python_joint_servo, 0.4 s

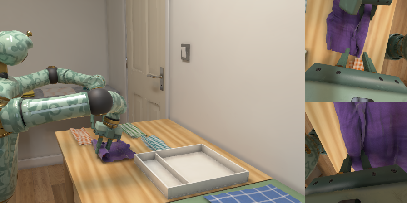R joints 116 14 -110 85 -89 94 -54, 498 -35 25, -32 5 -94, 95 -2 -33, 27. L joints 118 43 -102 102 -87 80 -60, 526 121 91, -10 -41 -91, -99 3 10, 40. Torso joints 167. Base. Camera 189 -1307 521, 39 90 -21, 92 -40 -1
right.servo_j([2.021, 0.251, -1.913, 1.485, -1.555, 1.640, -0.936])
right.gripper.move(0.027)
left.servo_j([2.065, 0.752, -1.774, 1.783, -1.510, 1.398, -1.046])
left.gripper.move(0.040)
torso.move(0.167)
base.move(0.000, 0.000, 0.000)

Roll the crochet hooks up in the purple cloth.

right.servo_j([1.980, 0.151, -1.958, 1.201, -1.440, 1.899, -1.246])
right.gripper.move(0.024)
left.servo_j([2.146, 0.815, -1.810, 2.088, -1.815, 1.259, -0.714])
left.gripper.move(0.044)
